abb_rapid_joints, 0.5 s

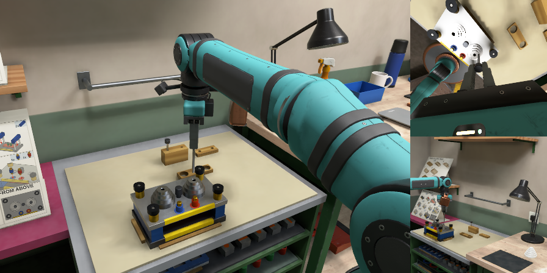R joints 25 -14 104 0 90 115, 466 -191 231, 0 0 -100, 64 -77 0, 17. Camera 8 333 601, 56 -69 -45, -77 -64 4
MoveAbsJ [25.2,-14.1,103.9,-0.1,90.0,115.4], vmax, fine, tool0;
g_MoveTo 17.0;

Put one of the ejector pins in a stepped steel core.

MoveAbsJ [24.8,-15.5,105.3,0.0,90.3,115.7], vmax, fine, tool0;
g_MoveTo 0.2;
